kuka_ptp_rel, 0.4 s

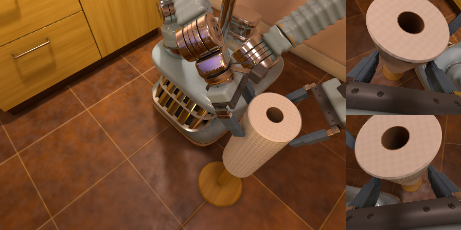R joints -65 42 -11 84 35 52 109, 298 328 589, -22 59 -78, 94 33 -1, 94. L joints -4 -42 -42 123 -1 68 103, 237 410 589, 52 -43 -73, -61 -79 3, 94. Torso joints 96. Camera 601 405 1018, -35 -39 -85, -74 67 0

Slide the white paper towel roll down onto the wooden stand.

R: PTP_REL {A1 1.21, A2 0.81, A3 1.05, A4 2.96, A5 1.19, A6 -3.20, A7 -2.91}
L: PTP_REL {A1 -0.76, A2 0.24, A3 -3.76, A4 2.64, A5 -0.94, A6 -3.24, A7 -2.62}
